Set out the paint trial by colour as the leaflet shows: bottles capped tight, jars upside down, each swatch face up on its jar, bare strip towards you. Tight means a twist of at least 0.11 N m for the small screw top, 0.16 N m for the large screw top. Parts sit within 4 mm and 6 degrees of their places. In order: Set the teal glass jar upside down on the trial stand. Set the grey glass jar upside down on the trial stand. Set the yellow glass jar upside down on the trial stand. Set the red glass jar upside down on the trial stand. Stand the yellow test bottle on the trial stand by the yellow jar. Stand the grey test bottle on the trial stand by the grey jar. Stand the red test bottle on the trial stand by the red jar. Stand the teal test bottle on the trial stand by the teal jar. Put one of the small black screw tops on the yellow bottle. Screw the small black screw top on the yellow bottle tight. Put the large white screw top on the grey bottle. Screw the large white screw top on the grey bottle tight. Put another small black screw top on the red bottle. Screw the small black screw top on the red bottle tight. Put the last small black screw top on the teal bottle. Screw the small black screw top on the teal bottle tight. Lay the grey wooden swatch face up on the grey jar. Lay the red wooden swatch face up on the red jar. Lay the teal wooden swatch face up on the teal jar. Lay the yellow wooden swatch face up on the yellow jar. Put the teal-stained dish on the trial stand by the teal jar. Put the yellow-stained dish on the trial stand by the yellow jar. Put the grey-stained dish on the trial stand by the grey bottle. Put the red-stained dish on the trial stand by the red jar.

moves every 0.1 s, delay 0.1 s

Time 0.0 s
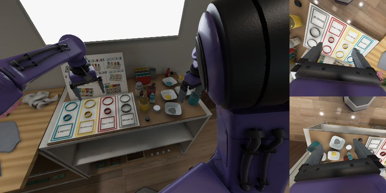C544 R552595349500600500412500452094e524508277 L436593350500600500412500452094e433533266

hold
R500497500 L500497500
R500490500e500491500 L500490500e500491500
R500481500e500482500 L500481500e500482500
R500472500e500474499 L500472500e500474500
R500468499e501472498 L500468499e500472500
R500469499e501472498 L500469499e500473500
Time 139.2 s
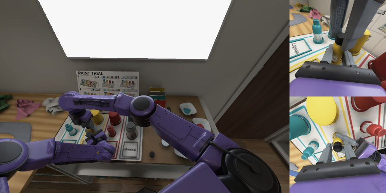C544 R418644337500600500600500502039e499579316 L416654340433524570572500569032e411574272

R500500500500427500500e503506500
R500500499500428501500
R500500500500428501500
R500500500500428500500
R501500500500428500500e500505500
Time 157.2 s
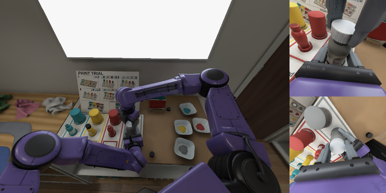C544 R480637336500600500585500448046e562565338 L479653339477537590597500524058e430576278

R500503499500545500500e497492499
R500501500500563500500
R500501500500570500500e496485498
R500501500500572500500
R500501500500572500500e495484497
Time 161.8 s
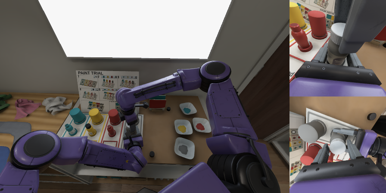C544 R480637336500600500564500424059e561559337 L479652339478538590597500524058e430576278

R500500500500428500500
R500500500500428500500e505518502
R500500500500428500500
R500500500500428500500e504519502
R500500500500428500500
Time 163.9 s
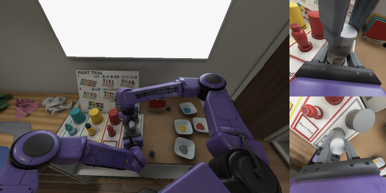C544 R480637336500600500568500573046e563570339 L479652339478537590597500524058e430576278

R500500500500571500500e497484499
R500500500500572500500
R500500500500572500500e497487499
R500500500500572500500
R500500500500572500500e496484498
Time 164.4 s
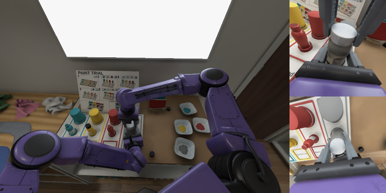C544 R480638336500600500598500479046e562564338 L479653339477537590597500524058e430576278

R500500500500572500500
R500500500500572499500e495485498
R500500500500573500500
R500500500500573500500
R501500500500572500500e493482496
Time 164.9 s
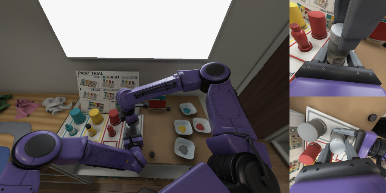C544 R480638336500600500531500405046e560557337 L479653339478537590597500524058e430576278

R501500500500572500500
R500500500500572500500
R500500500500572499500e490480494
R500500500500572499500
R500500500500572500500
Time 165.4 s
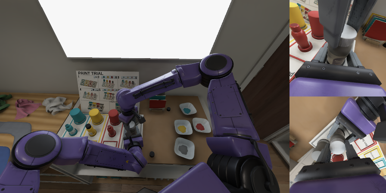C544 R480638336500600500434500425046e556548335 L479653339478537590597500524058e430576279

R501500500500572500500e489478491
R501500500500572500500
R500500500500572500500e486478489
R500500500500573500500
R500500499500573500500e482476485
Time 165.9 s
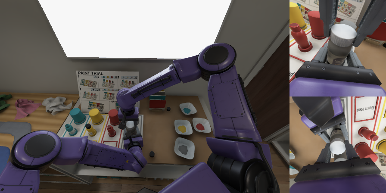C544 R480638336500600500402500519046e551538330 L479653339478537590597500524058e430576278

R500500499500572500500
R500500499500572500500e473471477
R500500500500559500500e470471474
R500500500500538500500
hold
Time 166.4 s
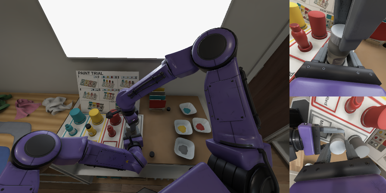C544 R480638336500600500455500589046e541527321 L479653339478537590597500524058e430576279

L500500500500500500500
hold
hold
R500500499500523500500e478486481
R500500499500542500500e462478465
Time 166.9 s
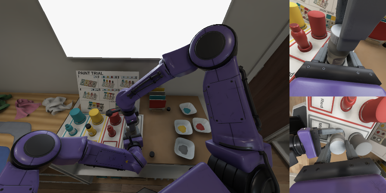C544 R480638336500600500462500593046e539526319 L479653339478537590597500524058e429576278

R500500500500542500500e462479464
R499500500500526499500
hold
hold
hold
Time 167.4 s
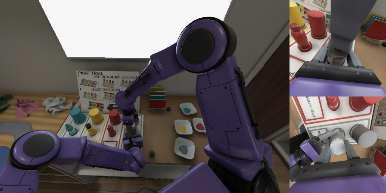C544 R480638336500600500497500600046e530521311 L479652339479537590597500522058e429576278

R500500500
R500500500500502500513 L499500501500498500524
hold
hold
hold
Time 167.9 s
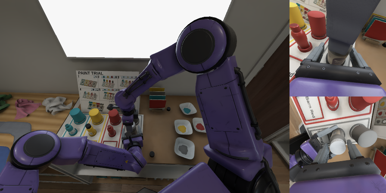C544 R480638336500600500499500600059e530521310 L479652339478537590597500524082e430576278

R500496500500497500500 L502497494
R500488500500491500500e504494494 L504493483500500500500
R501481498500485500500e506489490 L506488471
R503477496500481500500e508486486 L507483460
R511480488499480499497e512486486 L498478455501498500479
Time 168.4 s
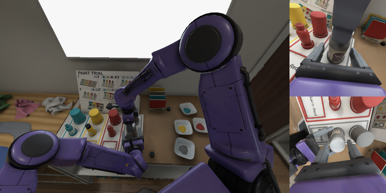C544 R480633335500600500485500599059e531518308 L481649331478538590597500524082e428575278

R521486478498481498500e518486487 L483474454502495501500
R532493468497483496500e522485486 L466472458504493502500
R540498460497484495500e524485485 L454473463505490502500
R545503456497483494500e522487485 L449484479506489502500
R546510454496482494500e517490488 L450502501507487503500
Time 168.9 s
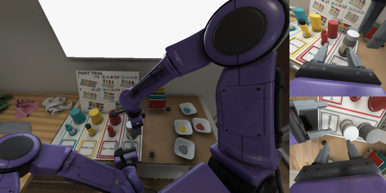C544 R493630323505600498461504592056e540512302 L468639315469533589594500533061e416574274

R542522458496481493500e504497496 L456520523507487503500
R536536466495481493500 L466531538506488503500
R527547476495482493500 L476531540504491502500
R518554484496483494500 L483526533503494501500
R510550490497486495500 L489517521
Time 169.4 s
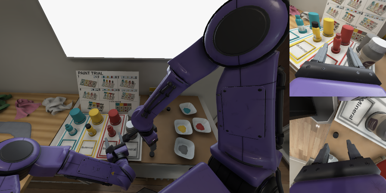C544 R507644309516599494439514578056e533514304 L454649327455524586588500547061e417579274

R506540493498489496500e462526516 L494509510501498500500
R503526496496481498500 Le501503500
R502513498492463501500
R501505500489445503500
R500501500487434505500e528512527
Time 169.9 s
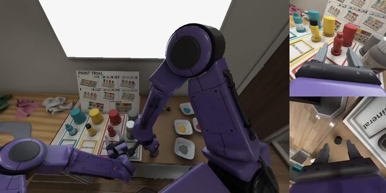C544 R509656308520598494414521546056e526523312 L453651329453524585588500548061e418580275

R500500500486431505500
R500499500486430505500e535518529
R500500501486430504500
R500500500486430504500e532522525
R500500500486430504500
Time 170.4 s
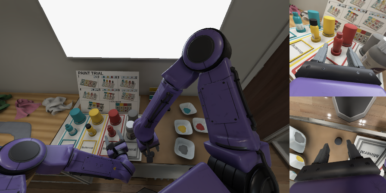C544 R509656308520598494416514448056e539530323 L453651329453524585588500548061e418580275

R500500500486430504500e530524521
R500500500488442504500 L500500500
R500500500493463502500
R500500500497484501500
hold
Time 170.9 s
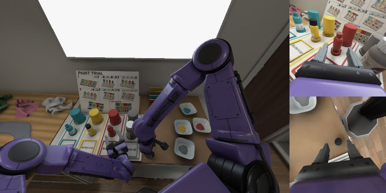C544 R509656308520598494472500404056e548537329 L453651329453524585588500548061e418580275

hold
hold
R501509499
R502518498
R503525497
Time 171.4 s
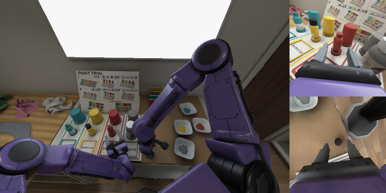C544 R509658308520598494472500404056e546538330 L453651329453524585588500548061e418580275

R503524498
R502517499e493513506
Re498508504
hold
hold
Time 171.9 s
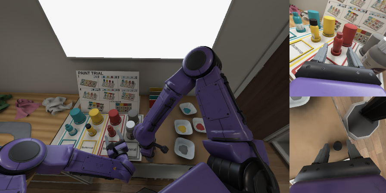C544 R510665307520598494472500404056e543543332 L453651329453524585588500548061e418580275

hold
R500500499500500500463
hold
hold
hold
hold
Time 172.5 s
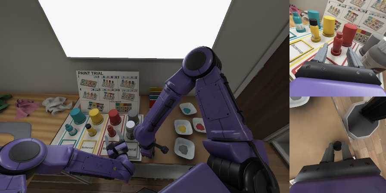C544 R510665307520598494472500404026e543543332 L453651329453524585588500548061e418580275

hold
R500487500500499500490 L496502506
R499475501500498500500 L492503512
R495466503500492500500 L489505520e501494501
R491467505500485500500 L488505522e502496501
R488472507500479499500 L488506522e502497501
R486476509500477499500 L490505518e500498500
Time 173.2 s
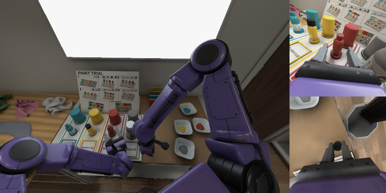C544 R508654308520598497483500402026e548536328 L449653336453523585587500548061e419579275

R485480509500476500500 L493504512e500499500
R485481509500476500500 L497502506499500500464
R485481508500475500500e504499499
R485481508500475500500
R485481509500475500500
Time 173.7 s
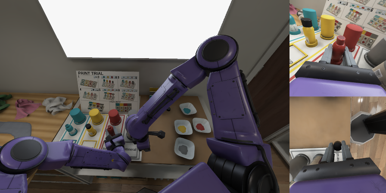C544 R502646312520598504518500402026e549534327 L447654340453524585587501549032e419579275

R485481509500476500500
R485481509500476500500 L500499499501500500492
R485481508500476500500
R485481508500475500500e504501500
R484481508500475500500e505502501 L500500500
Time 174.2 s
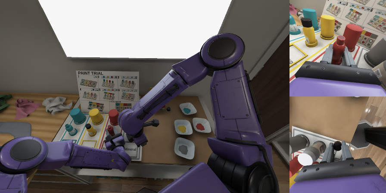C544 R496638315518598511551500414026e550533327 L447654339453524585587500548032e419579275

R484482508500475500500
R484482508500476500500
R484482509500476500500
R484483509500476500500
R484485508500475500500
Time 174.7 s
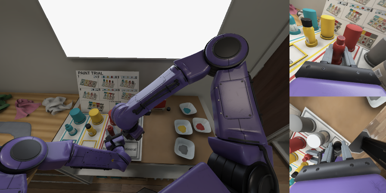C544 R489630319513598516578500437026e552533327 L447654340453524585587500549032e419579275

R484486508500475500500e503507505
R483488509500475500500
R482489509500475500500
R482491509500476501500
R481493509500476501500
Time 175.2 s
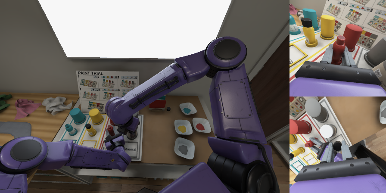C544 R482625322507598519595499469026e552536329 L447654340453524585587500548032e419579275

R481495509500476501500
R481496509501475500500e497513507
R480498509501475500500
R480500509500475500500
R480502510500476500500
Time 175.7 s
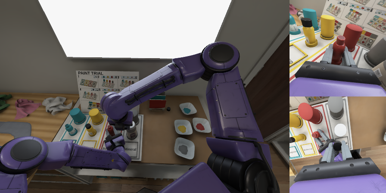C544 R474623326500598521600500504026e551541332 L447654339453524585587500548032e419579275

R479503510500476501500
R479504510500476501500
R478506509500475501500e494519508
R478507509500475500500e493520508
R478508510500475500500e491520507
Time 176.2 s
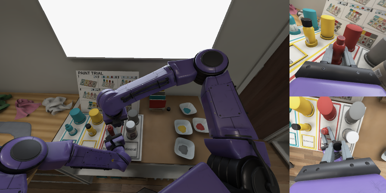C544 R465624330492598519592500539026e548548335 L447654340453524585587500549032e419579275

R478509510500475500500e491519506
R478509510500475501500e492521506
R478509509500475501500
R479510509501476501500
R479513509501476501500
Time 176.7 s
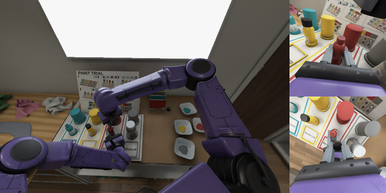C544 R456628334486598515572500569026e544556337 L447654340453524585587500549032e419579275

R480516509500477500500
R485520507500483500500
R491522504500490500500
R496517501
Re499508501
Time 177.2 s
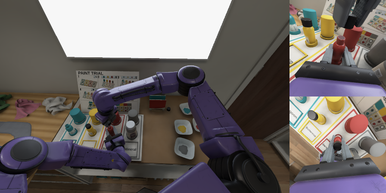C544 R449636337483598511552500585026e540563337 L447654339453524585587500548032e420579275

hold
hold
hold
R500505499
R500509498
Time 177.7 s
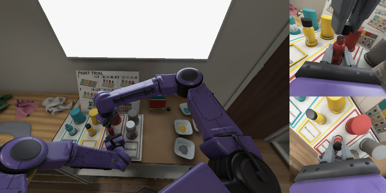C544 R449637337483598511552500585026e540564338 L447654340453524585587500548032e419579275

R500512498
R500511498
R501508499
hold
hold
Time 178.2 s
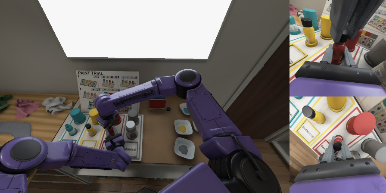C544 R449641336483598511552500585026e539566338 L447654340453524585587500548032e419579275

R500500500
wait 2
R500503500
R500506500
R500506500
R500503500500499500512
R500502500
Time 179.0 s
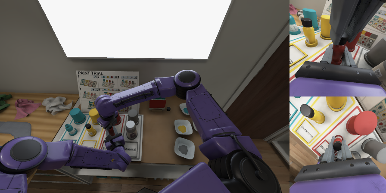C544 R449643336482598511552500585027e539567338 L447654340453524585587500548032e419579275

hold
hold
hold
R500500500497500495500
R500501500493500489500
R500502500491500486500
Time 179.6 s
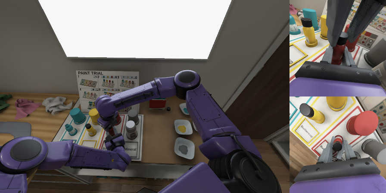C544 R449643336485598509551500586038e537567337 L447654340453524585587500548032e419579275

R499502500491500486500
R500501499
R500500499497500495500
hold
hold
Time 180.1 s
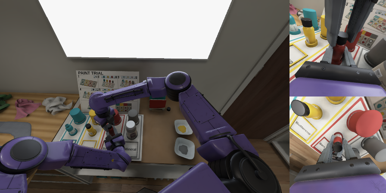C544 R449644336500600500551500586038e530567336 L447654340453524585587500548032e419579275

hold
R500500500500500500480
hold
hold
hold
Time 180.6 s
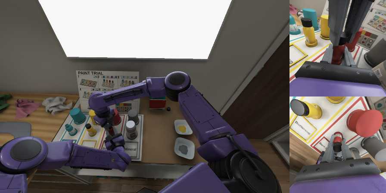C544 R449644336500600500551500586026e530567336 L447654340453524585587500548032e419579275

R500500500500504500500e501501500
R500500500500523500500e499496499
R500500500500546500490e497490498
R500500500500563500500
R500500500500570500500e494483496
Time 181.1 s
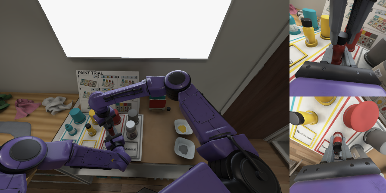C544 R449644336500600499581500559026e529564335 L447654340453524585588500548032e419579275

R500500500500572500500
R500500500500572499500
R500500500500572499500e491480492
R500500500500572499500
R500500500500572499500
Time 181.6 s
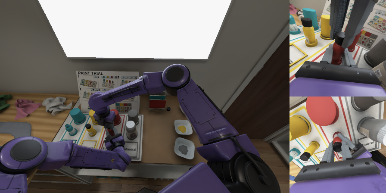C544 R449644336499600500592501460026e527556332 L447654340453524585587500548032e419579275

R501500500500572499500e488480489
R501500500500572499500
R501500500500572499500
R500500500500572499500e485481485
R500500500500573499500 L500499500500500500500
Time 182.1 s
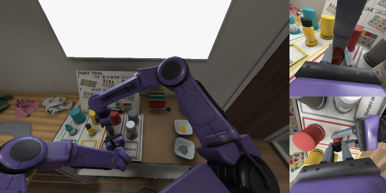C544 R449644336499600500512500401026e521547327 L447654340453524585588500548032e419579275

R500500500499573499500
R500500500499572499500e484484482
R500500500500572500500
R500500499500572500500
R500500499500572500500
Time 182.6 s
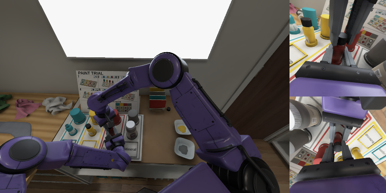C544 R449644336500600500420500440026e515540319 L447654340453525585588500548032e419578275

R500500499499572500500e483489479
R500500500499572500500
R500500500500568500500
R500500500500549500500 L500500500
hold
